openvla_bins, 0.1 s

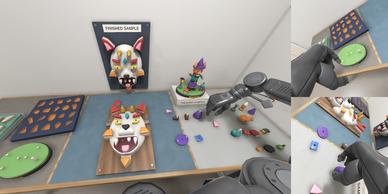R 360 91 558, -2 73 68, -100 -1 -1, 16, tips 15 25 124, 15 69 125, 6 43 75, -10 40 66, -21 39 59. L -488 222 227, -1 74 68, 35 64 -69, 24, tips 15 -20 124, 15 -74 125, 6 -44 74, -10 -40 66, -21 -39 59. Base. Camera 549, 1 -74 -68

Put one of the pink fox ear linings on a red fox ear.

141 135 133 128 129 130 44 128 128 128 128 128 128 128 128 128 128 128 128 128 128 128 128 128 128 128 128 128 65 128 128 128 128 128 128 128 128 128 128 128 128 128 128 128 128 128 128
